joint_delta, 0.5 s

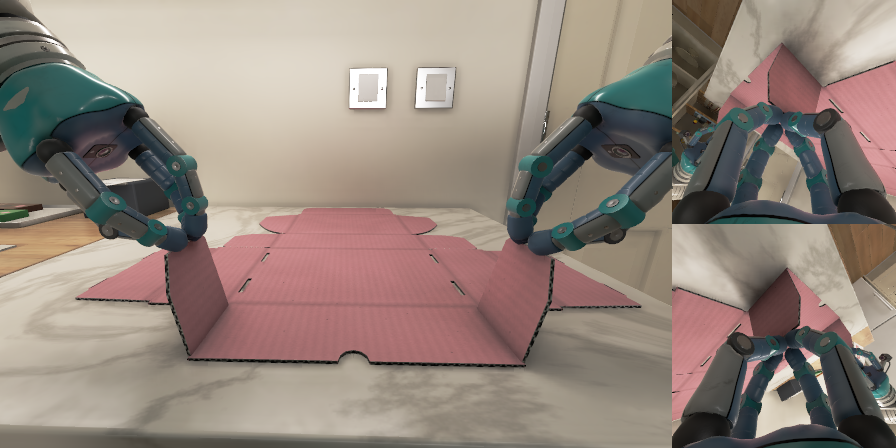R joints 66 64 -52 121 -74 63 153, 385 -117 82, -4 62 -78, -5 78 62, 3, tips 0 -6 120, 11 0 123, 0 10 123, -11 0 123. L joints 80 80 -73 131 -69 46 155, 364 149 83, 5 -62 -78, -5 78 -62, 3, tips 0 5 120, 11 0 123, 0 -11 123, -11 0 123. Torso joints 374. Base. Head 6 15. Camera 169 9 144, 96 10 -26, 10 -99 0

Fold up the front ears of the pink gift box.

R580391432478417535615517t500483508i500500500m500500500r500500500 L602366423476398524672516t500516507i500500500m500500500r500500500 B500500500
